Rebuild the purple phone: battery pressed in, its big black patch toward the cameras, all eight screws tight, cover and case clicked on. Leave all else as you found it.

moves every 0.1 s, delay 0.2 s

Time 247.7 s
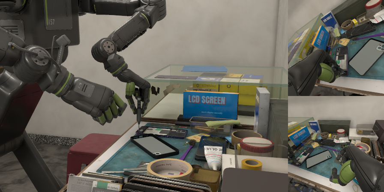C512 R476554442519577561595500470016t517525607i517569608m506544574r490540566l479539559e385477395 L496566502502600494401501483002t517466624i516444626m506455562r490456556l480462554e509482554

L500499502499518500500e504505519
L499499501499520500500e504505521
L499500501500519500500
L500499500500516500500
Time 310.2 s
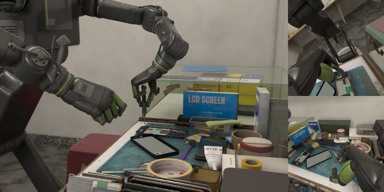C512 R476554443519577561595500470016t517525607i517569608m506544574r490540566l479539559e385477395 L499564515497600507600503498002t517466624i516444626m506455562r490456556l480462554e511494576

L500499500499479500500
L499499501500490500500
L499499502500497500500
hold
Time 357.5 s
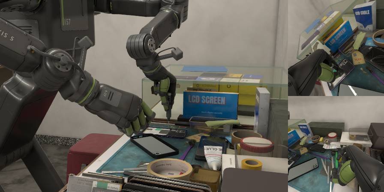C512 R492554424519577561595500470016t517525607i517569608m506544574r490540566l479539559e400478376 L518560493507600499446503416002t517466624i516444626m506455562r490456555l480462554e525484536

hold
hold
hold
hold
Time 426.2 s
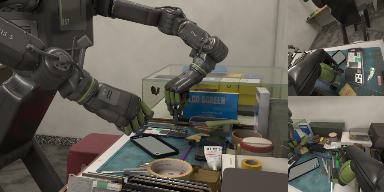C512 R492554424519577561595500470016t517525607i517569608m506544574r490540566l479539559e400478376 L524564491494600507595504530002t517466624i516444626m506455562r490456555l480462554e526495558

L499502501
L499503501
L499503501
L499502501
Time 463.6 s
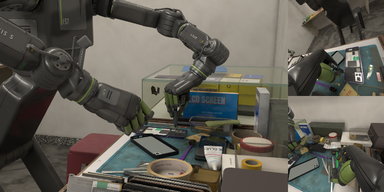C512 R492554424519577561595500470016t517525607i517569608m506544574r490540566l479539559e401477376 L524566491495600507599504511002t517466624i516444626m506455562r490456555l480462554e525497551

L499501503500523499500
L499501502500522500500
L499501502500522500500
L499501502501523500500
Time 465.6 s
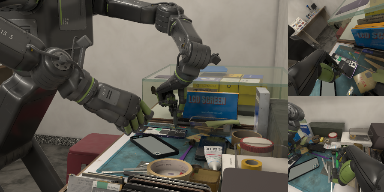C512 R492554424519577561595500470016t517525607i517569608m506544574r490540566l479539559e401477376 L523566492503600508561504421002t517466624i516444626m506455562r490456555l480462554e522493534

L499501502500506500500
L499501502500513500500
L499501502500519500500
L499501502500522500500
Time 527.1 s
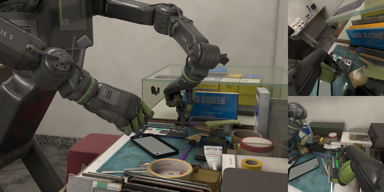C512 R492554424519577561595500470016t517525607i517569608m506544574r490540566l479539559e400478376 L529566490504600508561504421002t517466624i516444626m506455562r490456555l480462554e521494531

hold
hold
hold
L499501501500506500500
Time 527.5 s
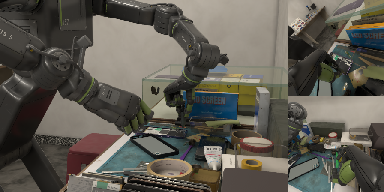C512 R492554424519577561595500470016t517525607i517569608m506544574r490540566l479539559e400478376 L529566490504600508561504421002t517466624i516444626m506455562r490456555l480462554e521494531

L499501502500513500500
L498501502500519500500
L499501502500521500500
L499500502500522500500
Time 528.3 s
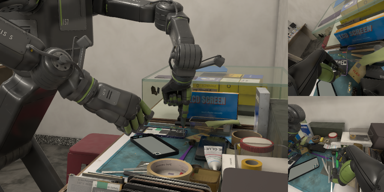C512 R492554424519577561595500470016t517525607i517569608m506544574r490540566l479539559e400478376 L529567491507600506520504402002t517466624i516444626m506455562r490456555l480462554e521491530

L500501502500522501500
L500500502500522500500
L499500502500522500500
L499500502500523500500
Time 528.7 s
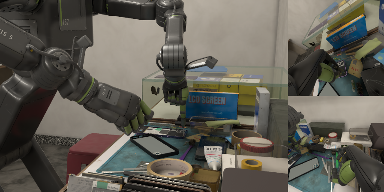C512 R492554424519577561595500470016t517525607i517569608m506544574r490540566l479539559e400478376 L529567491508600503488504401002t517466624i516444626m506455562r490456555l480462554e522488531

L500500502500522500500
L500500502500519500500
L499500501500516500500
hold
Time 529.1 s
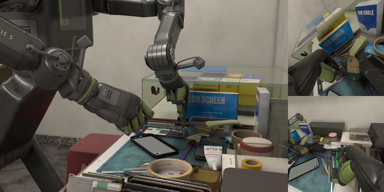C512 R492554424519577561595500470016t517525607i517569608m506544574r490540566l479539559e400478376 L529567492509600501457505410002t517466624i516444626m506455562r490456555l480462554e523485533

L499500501500503501500
hold
L499500501499500500500
hold
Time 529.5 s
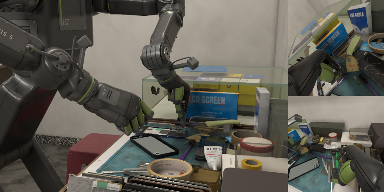C512 R492554424519577561595500470016t517525607i517569608m506544574r490540566l479539559e400478376 L529567492509600500446505416002t517466624i516444626m506455562r490456555l480462554e524483534

hold
hold
hold
hold
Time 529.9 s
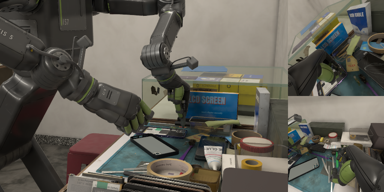C512 R492554424519577561595500470016t517525607i517569608m506544574r490540566l479539559e400478376 L529567492509600499446504416002t517466624i516444626m506455562r490456555l480462554e524483534

hold
hold
hold
hold
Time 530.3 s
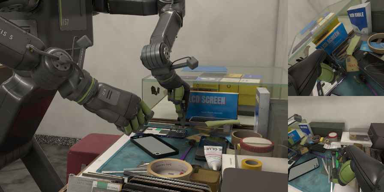C512 R492554424519577561595500470016t517525607i517569608m506544574r490540566l479539559e400478376 L529567492509600499446504416002t517466624i516444626m506455562r490456555l480462554e524483534

hold
L499498501
L499496501
L500494501
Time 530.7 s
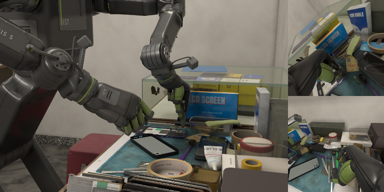C512 R492554424519577561595500470016t517525607i517569608m506544574r490540566l479539559e400478376 L529566492509600499446504416002t517466624i516444626m506455562r490456555l480462554e524483534

L500492501500498500500
L500494501500492500500
L500496501500485500500
L500498500500476500500
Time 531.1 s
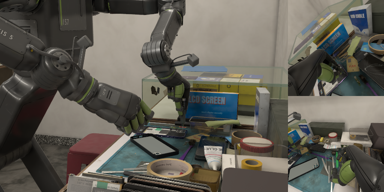C512 R492554424519577561595500470016t517525607i517569608m506544574r490540566l479539559e400478376 L529564491509600500448504415002t517466624i516444626m506455562r490456555l480462554e524482534

L499498499500469500500
L499499500500465500500
L499500500500466500500
L499501500500472500500
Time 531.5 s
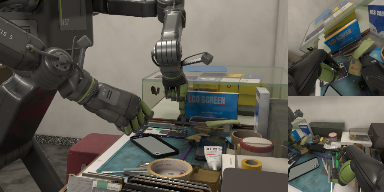C512 R492554424519577561595500470016t517525607i517569608m506544574r490540566l479539559e400478376 L529564491508600503484504401002t517466624i516444626m506455562r490456555l480462554e523485532

L499501501500480500500
L499500501499490500500
L499500501
hold
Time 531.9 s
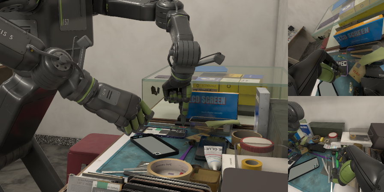C512 R492554424519577561595500470016t517525607i517569608m506544574r490540566l479539559e400478376 L529564491506600506522504403002t517466624i516444626m506455562r490456555l480462554e521490530

hold
L499501501
L499502501
L499503501
L499502501500500499500
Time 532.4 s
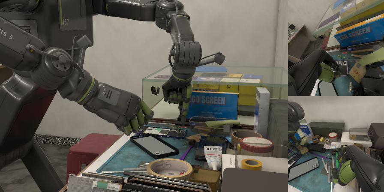C512 R492554424519577561595500470016t517525607i517569608m506544574r490540566l479539559e400478376 L529565491506600506522504402002t517466624i516444626m506455562r490456555l480462554e521490530

L499501501
L499501501
hold
L499501501
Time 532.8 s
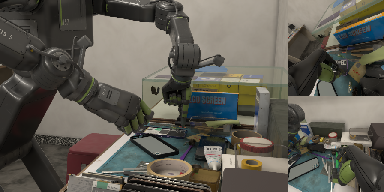C512 R492554424519577561595500470016t517525607i517569608m506544574r490540566l479539559e400478376 L529566491507600506522504402002t517466624i516444626m506455562r490456555l480462554e521491530

hold
hold
hold
hold
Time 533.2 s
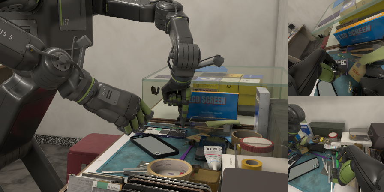C512 R492554424519577561595500470016t517525607i517569608m506544574r490540566l479539559e400478376 L529566491507600506522504402002t517466624i516444626m506455562r490456555l480462554e521491530

hold
hold
hold
L499501502500506501500
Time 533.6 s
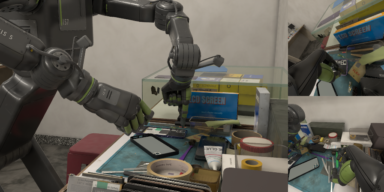C512 R492554424519577561595500470016t517525607i517569608m506544574r490540566l479539559e400478376 L529566491507600506522504402002t517466624i516444626m506455562r490456555l480462554e521491530

L499501503500513501500
L500501503500518500500
L500502502500520500500
L499501502500519500500
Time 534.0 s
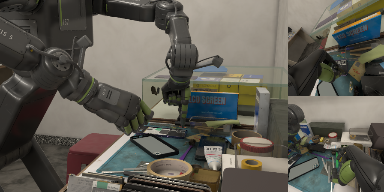C512 R492554424519577561595500470016t517525607i517569608m506544574r490540566l479539559e400478376 L529566491507600505513504401002t517466624i516444626m506455562r490456555l480462554e521490530

L499501502500516500500
L499501502500510500500
hold
hold
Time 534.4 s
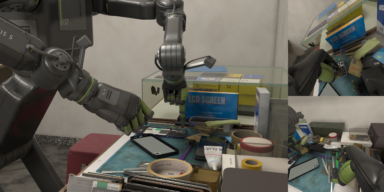C512 R492554424519577561595500470016t517525607i517569608m506544574r490540566l479539559e400478376 L529566491509600503485504401002t517466624i516444626m506455562r490456555l480462554e522487531

hold
hold
hold
hold
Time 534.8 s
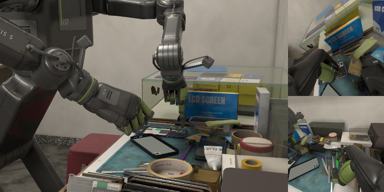C512 R492554424519577561595500470016t517525607i517569608m506544574r490540566l479539559e400478376 L529566491509600503483504402002t517466624i516444626m506455562r490456555l480462554e522487531

hold
hold
hold
L500501501500507500500
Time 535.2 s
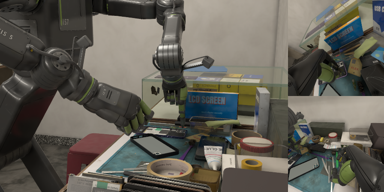C512 R492554424519577561595500470016t517525607i517569608m506544574r490540566l479539559e400478376 L529566491509600503483504402002t517466624i516444626m506455562r490456555l480462554e522487531

L500501502500513500500
L500501502500518500500
L500501502500521500500
L499501502500519500500
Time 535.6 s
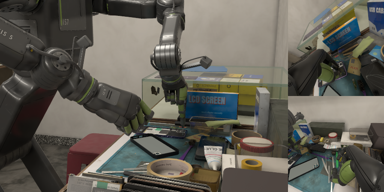C512 R492554424519577561595500470016t517525607i517569608m506544574r490540566l479539559e400478376 L529566491509600502474504403002t517466624i516444626m506455562r490456555l480462554e523486532

L499501502500516500500
L499501502500510501500
hold
hold
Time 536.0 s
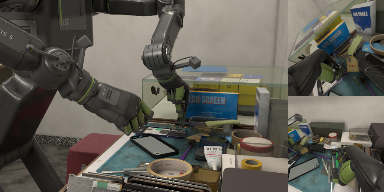C512 R492554424519577561595500470016t517525607i517569608m506544574r490540566l479539559e400478376 L529566491509600500449504414002t517466624i516444626m506455562r490456555l480462554e524483533

hold
hold
hold
hold
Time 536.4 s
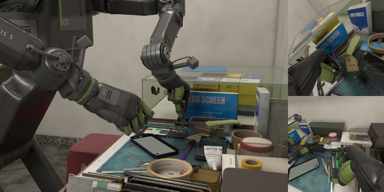C512 R492554424519577561595500470016t517525607i517569608m506544574r490540566l479539559e400478376 L529566491509600500447504416002t517466624i516444626m506455562r490456555l480462554e524483534

hold
hold
hold
L500499501
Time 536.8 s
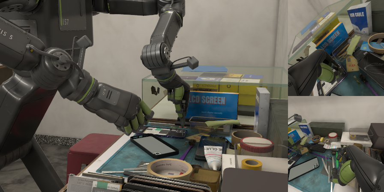C512 R492554424519577561595500470016t517525607i517569608m506544574r490540566l479539559e400478376 L529566491509600500447504416002t517466624i516444626m506455562r490456555l480462554e524483534

L500497501
L499495501
L499493501
L500494501
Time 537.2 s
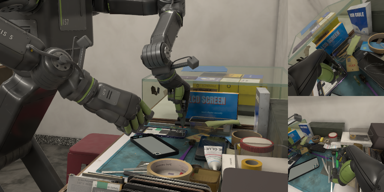C512 R492554424519577561595500470016t517525607i517569608m506544574r490540566l479539559e400478376 L529566491508600500447504416002t517466624i516444626m506455562r490456555l480462554e524482534

L501496502
L500497502
L500497501
L500499500
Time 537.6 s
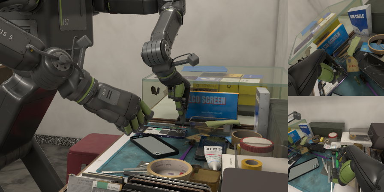C512 R492554424519577561595500470016t517525607i517569608m506544574r490540566l479539559e400478376 L530564491508600499447504416002t517466624i516444626m506455562r490456555l480462554e524481534

L499501501
hold
L499501501
hold
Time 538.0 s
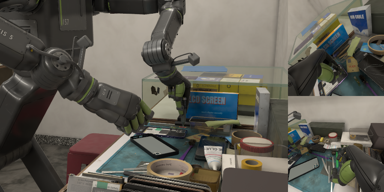C512 R492554424519577561595500470016t517525607i517569608m506544574r490540566l479539559e400478376 L530564491508600500447504416002t517466624i516444626m506455562r490456555l480462554e524481534

hold
hold
L500499502500493499500
L501498502500484499500
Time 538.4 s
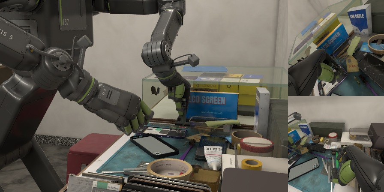C512 R492554424519577561595500470016t517525607i517569608m506544574r490540566l479539559e400478376 L530565491508600500447504416002t517466624i516444626m506455562r490456555l480462554e524482534

L501498503500474500500
L500498504500466500500
L500498505500457500500
L500498505499450500500
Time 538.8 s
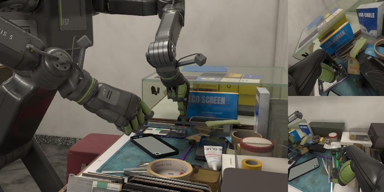C512 R492554424519577561595500470016t517525607i517569608m506544574r490540566l479539559e400478376 L530564492509600502473505404002t517466624i516444626m506455562r490456555l480462554e523485532

L501498505499446500500
L501499506500446500500
L501499506500446500500
L502500506500446500500
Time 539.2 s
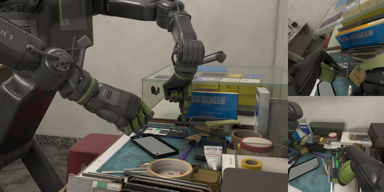C512 R492554424519577561595500470016t517525607i517569608m506544574r490540566l479539559e400478376 L530564493506600507537504407002t517466624i516444626m506455562r490456555l480462554e522490533

L503500507500446500500
L502500507500447499500
L502500506500453499500
L501500505499461500500
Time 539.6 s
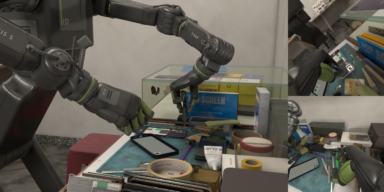C512 R492554424519577561595500470016t517525607i517569608m506544574r490540566l479539559e400478376 L531564495499600509592505462002t517466624i516444626m506455562r490456555l480462554e524495542

L501500504499471500500
L500499503500479500500
L499499501500489500500
hold
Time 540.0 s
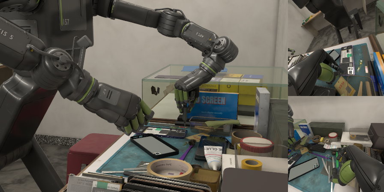C512 R492554424519577561595500470016t517525607i517569608m506544574r490540566l479539559e400478376 L532565497494600507597505525002t517466624i516444626m506455562r490456555l480462554e525498559

hold
hold
L499501501
L499503501
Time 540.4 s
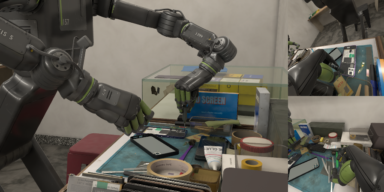C512 R492554424519577561595500470016t517525607i517569608m506544574r490540566l479539559e400478376 L532565497493600507595505531002t517466624i516444626m506455562r490456555l480462554e525498560

L499503501
L499502501
L500502501
L500501501
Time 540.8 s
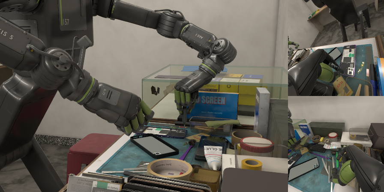C512 R492554424519577561595500470016t517525607i517569608m506544574r490540566l479539559e400478376 L532566497493600507595505530002t517466624i516444626m506455562r490456555l480462554e525499560

L499502501
hold
hold
L500502502
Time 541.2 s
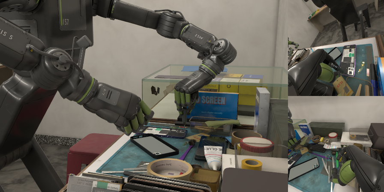C512 R492554424519577561595500470016t517525607i517569608m506544574r490540566l479539559e400478376 L532566497493600506595505530002t517466624i516444626m506455562r490456555l480462554e525499559

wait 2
L499501502500506500500
L499501502500513500500
L499501502500519500500
L498501502500521500500
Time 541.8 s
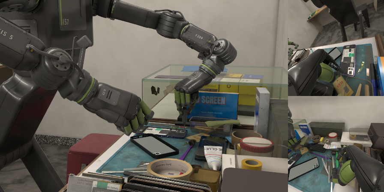C512 R492554424519577561595500470016t517525607i517569608m506544574r490540566l479539559e400478376 L532566497493600507596505527002t517466624i516444626m506455562r490456555l480462554e525499558

L498501502500522500500
L499501502500523500500
L499501502500523500500
L499501502500522500500
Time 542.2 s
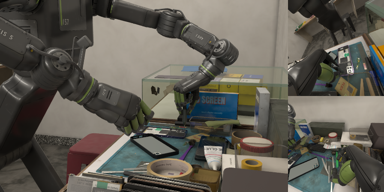C512 R492554424519577561595500470016t517525607i517569608m506544574r490540566l479539559e400478376 L532566497496600508600505499002t517466624i516444626m506455562r490456555l480462554e525498551

L499501502500522500500
L499501502500523500500
L499501502500523500500
L498501502500523500500
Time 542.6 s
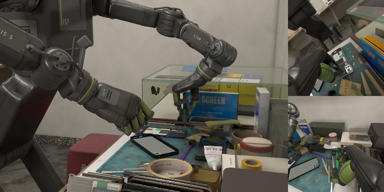C512 R492554424519577561595500470016t517525607i517569608m506544574r490540566l479539559e400478376 L532566497499600509593505462002t517466624i516444626m506455562r490456555l480462554e524496543

L499502502500522500500
L499501502500522500500
L499501503500520500500
L499501502500516500500
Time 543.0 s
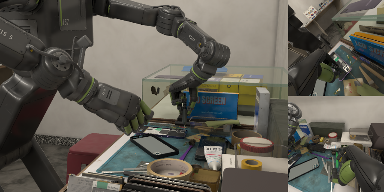C512 R492554424519577561595500470016t517525607i517569608m506544574r490540566l479539559e400478376 L531566498501600509578504437002t517466624i516444626m506455562r490456555l480462554e523495539

L499501502500510500500
hold
hold
hold
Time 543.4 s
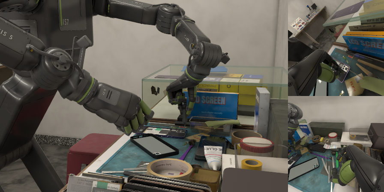C512 R492554424519577561595500470016t517525607i517569608m506544574r490540566l479539559e400478376 L531566498503600508561504421002t517466624i516444626m506455562r490456555l480462554e523494538

hold
hold
hold
hold
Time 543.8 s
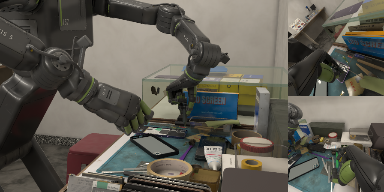C512 R492554424519577561595500470016t517525607i517569608m506544574r490540566l479539559e400478376 L532566498503600508561504421002t517466624i516444626m506455562r490456555l480462554e523494538

hold
hold
hold
hold
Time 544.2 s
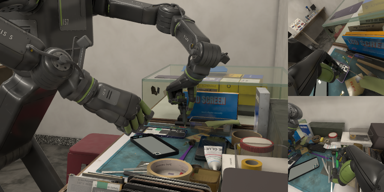C512 R492554424519577561595500470016t517525607i517569608m506544574r490540566l479539559e400478376 L532566498503600508561504421002t517466624i516444626m506455562r490456555l480462554e523494538

L499501501500506500500
L499501501500513500500
L498501501500519500500e500494493
L499501502500521500500
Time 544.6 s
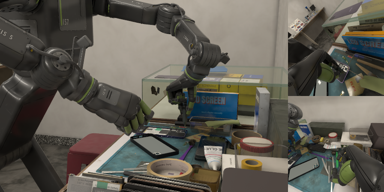C512 R492554424519577561595500470016t517525607i517569608m506544574r490540566l479539559e400478376 L532566498504600508558504419002t517466624i516444626m506455562r490456555l480462554e523494538

L499501502500522500500
L499501502500522500500
L499502502500523500500
L499502503500523500500
